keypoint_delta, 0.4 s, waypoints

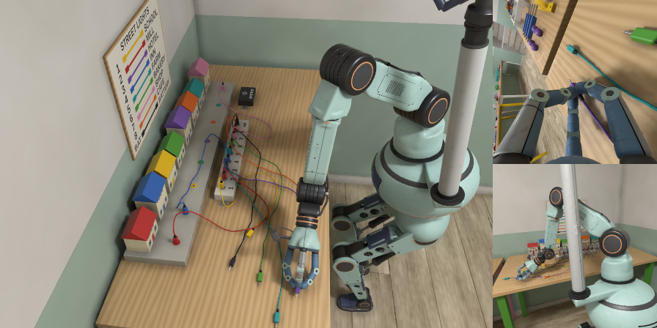R 119 999 579, -17 57 -80, 11 82 56, 1, tips 0 -4 142, 11 3 145, -10 2 145. Base. Camera 1790, -1 69 72, 100 2 0

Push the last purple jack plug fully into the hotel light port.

R500473500497480486503522515t500516488i467485471m533486471 B500500500
